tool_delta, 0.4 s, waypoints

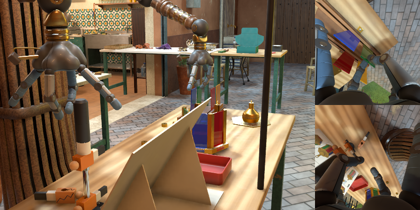R -249 235 898, 0 100 0, 20 0 98, 35, tips 0 -27 179, 146 0 157, 0 27 179, -146 0 158. L 205 342 1745, 0 100 0, -90 0 45, 4, tips 0 12 179, 142 0 161, 0 -11 179, -146 0 158. Base. Camera 474, 0 24 97, 100 2 0

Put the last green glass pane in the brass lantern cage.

R500500500500500500499t500500500i500500500m500499499r500500500 L500501497500500500497t500486492i501500499m500522486r503500503 B500500500
